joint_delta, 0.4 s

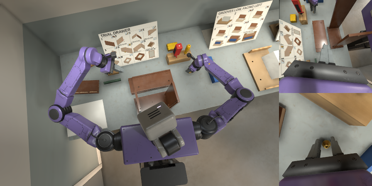R joints 71 68 88 92 66 73 -42, 523 -372 852, 12 12 -98, 71 -70 0, 35. L joints 84 58 119 107 90 107 -82, 444 141 1189, -12 -62 -78, -98 22 -2, 0. Torso joints 799. Base. Camera 94 71 2008, 24 -2 -97, -13 -99 -1

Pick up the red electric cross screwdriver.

R575526547506577611635531 L500499500499500500500501 B500500500
